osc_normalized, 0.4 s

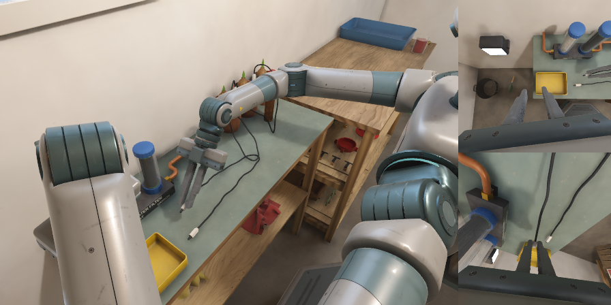R 532 304 73, -6 60 -79, -97 -22 -10, 13. L 454 566 249, 31 4 -95, 14 -99 0, 39. Base. Camera 123 639 691, 47 -60 -65, -79 -61 0

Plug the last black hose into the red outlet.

[0.093, -0.165, 0.081, -0.249, -0.264, 0.283, 0.99, 0.000, 0.000, 0.000, 0.000, 0.000, 0.000, 0.39, 0.000, 0.000, 0.000]
